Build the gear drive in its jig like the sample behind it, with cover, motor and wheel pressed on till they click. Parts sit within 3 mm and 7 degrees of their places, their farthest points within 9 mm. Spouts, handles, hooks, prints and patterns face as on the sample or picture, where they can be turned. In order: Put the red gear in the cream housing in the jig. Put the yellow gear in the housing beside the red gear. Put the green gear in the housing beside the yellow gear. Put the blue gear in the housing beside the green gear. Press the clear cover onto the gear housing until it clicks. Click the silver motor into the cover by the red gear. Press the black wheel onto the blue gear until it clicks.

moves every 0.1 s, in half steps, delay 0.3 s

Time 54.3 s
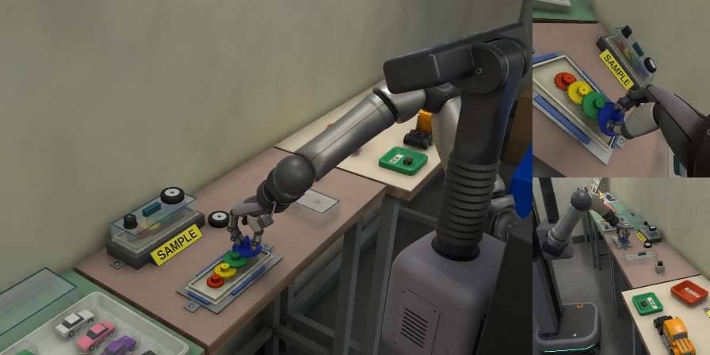C529 R490664478500600500420500559020t513523604i520556605m505555605r492534556e573587487

R505454509500516500500e515492495
R512452521500532500500e516488490
R522462537500542500500
R528474549500548500500
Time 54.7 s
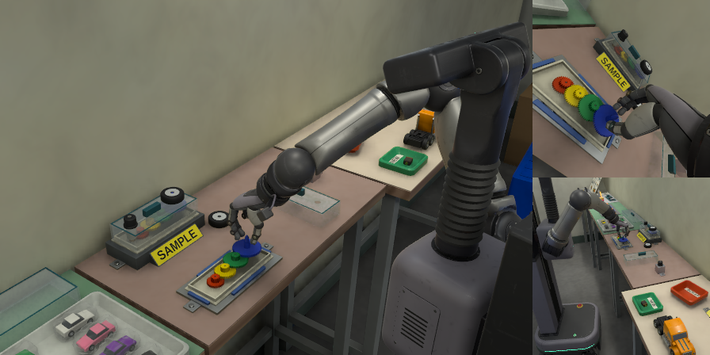C529 R490659478500600500421500561024t513521604i520558605m505557605r492534556e576586486

R534486558500550500500
R535494562500550500500
R536498564502550499500
R536498564502550499500e508498497
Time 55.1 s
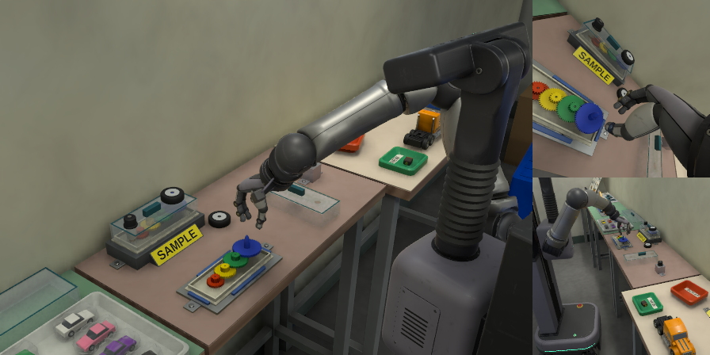C529 R494654485500600499438501579026t513520604i520559605m505558605r492534556e578584484

R536500564502550499500e504500501
R536500565500550500500
R536500564500550500500
R538502563500550500500
